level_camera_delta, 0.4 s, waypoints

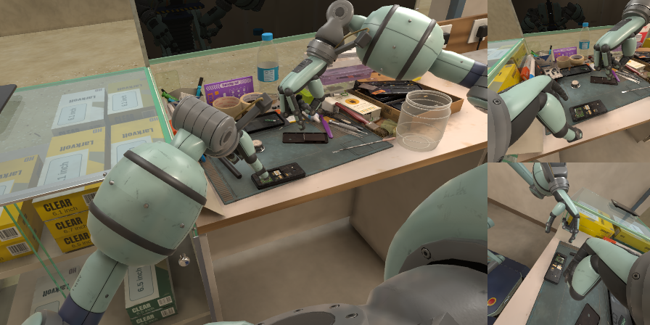R 103 339 611, 7 98 -18, -96 2 -29, 0, tips 21 44 80, 17 48 125, 7 44 74, -10 40 66. L -3 359 509, 45 87 18, 36 0 -93, 47, tips 16 -5 124, 15 -89 125, 6 -44 74, -10 -40 66. Camera 447, -4 58 82, 100 7 0

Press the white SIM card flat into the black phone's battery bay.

done
